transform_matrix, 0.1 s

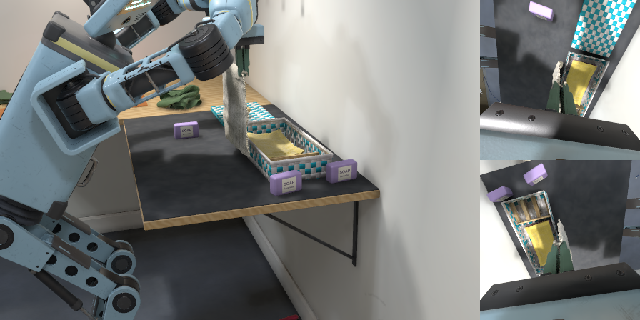R 500 -137 283, 1 0 -100, -100 -2 -1, 4. L 495 82 286, 0 0 -100, 100 1 0, 4. Base. Camera 134 -1670 590, 21 92 -33, 97 -23 -4
right matrix: 0.023 -1.000 0.008 0.500 -1.000 -0.023 -0.001 -0.137 0.001 -0.008 -1.000 0.283; gripper: 0.004
left matrix: -0.013 1.000 -0.002 0.495 1.000 0.013 0.000 0.082 0.000 -0.002 -1.000 0.286; gripper: 0.004
base: 0.000 0.000 0.000

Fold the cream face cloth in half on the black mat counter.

right matrix: 0.024 -1.000 0.010 0.500 -1.000 -0.024 -0.001 -0.137 0.001 -0.010 -1.000 0.283; gripper: 0.000
left matrix: -0.014 1.000 -0.002 0.494 1.000 0.014 0.001 0.082 0.001 -0.002 -1.000 0.286; gripper: 0.005
